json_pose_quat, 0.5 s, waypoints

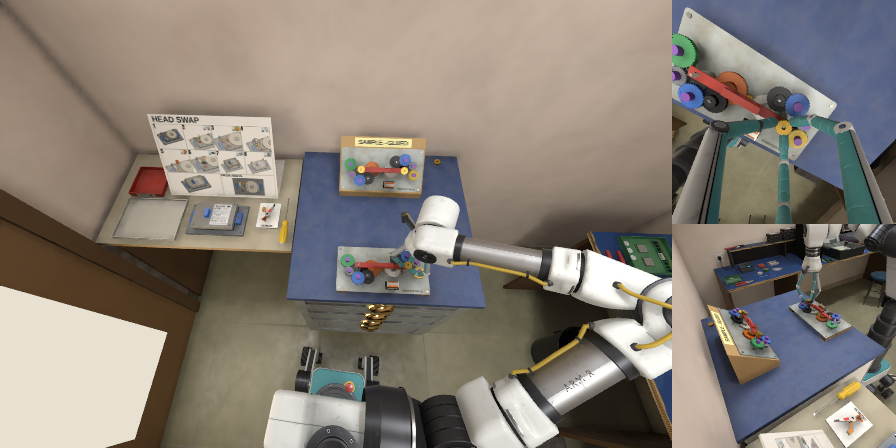R 446 -174 71, 0 0 -100, 11 -99 0, 20, tips 0 -17 198, 14 8 198, -14 8 199. Base. Camera 111 1 907, 47 7 -88, 13 -99 0
{"arm": {"position": [0.446, -0.174, 0.071], "rotation": [0.002, -0.999, -0.053, 0.002], "gripper": 0.020, "thumb": [0.000, -0.017, 0.198], "index": [0.014, 0.008, 0.198], "middle": [-0.014, 0.008, 0.199]}, "base": [0.000, 0.000, 0.000]}

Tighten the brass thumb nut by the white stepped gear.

{"arm": {"position": [0.445, -0.173, 0.073], "gripper": 0.027, "thumb": [0.000, -0.020, 0.199], "index": [0.018, 0.010, 0.199], "middle": [-0.018, 0.011, 0.200]}}
